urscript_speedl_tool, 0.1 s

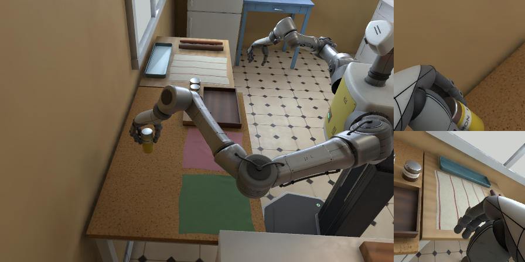R 351 679 1387, 1 100 0, -82 0 57, 54, tips 13 16 134, 25 85 135, 6 86 135, -11 86 132. L -149 705 779, 0 100 0, 98 0 -18, 36, tips 14 -23 134, 25 -74 136, 6 -77 136, -11 -70 131. Base. Camera 871, 3 65 76, 100 -5 0

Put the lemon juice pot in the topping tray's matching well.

speedl(in_tool([0.000, 0.000, 0.000, 0.00, 0.00, 0.00]), a=5) # right
rq_move(123) # right
set_thumb([0.000, 0.000, 0.000]) # right
set_index([0.000, 0.000, 0.000]) # right
set_middle([0.000, 0.000, 0.000]) # right
set_ring([0.000, 0.000, 0.000]) # right
speedl(in_tool([0.227, 0.052, 0.006, -0.06, 0.01, 0.09]), a=5) # left
rq_move(203) # left
set_thumb([0.000, 0.000, 0.000]) # left
set_index([0.000, 0.000, 0.000]) # left
set_middle([0.000, 0.000, 0.000]) # left
set_ring([0.000, 0.000, 0.000]) # left
set_base([0.000, 0.000, 0.00])
